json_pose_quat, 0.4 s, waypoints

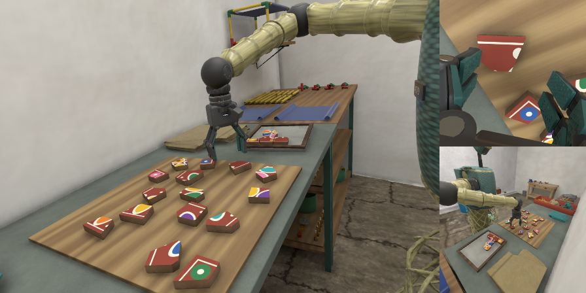R 640 -129 72, 0 -1 -100, 74 67 -1, 84. Base. Camera 328 579 344, 41 -86 -31, -91 -38 -13
{"arm": {"position": [0.640, -0.129, 0.072], "rotation": [0.003, 0.406, 0.914, -0.005], "gripper": 0.084}, "base": [0.000, 0.000, 0.000]}

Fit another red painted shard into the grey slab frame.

{"arm": {"position": [0.703, -0.002, 0.071], "rotation": [0.003, 0.600, 0.800, -0.001]}}
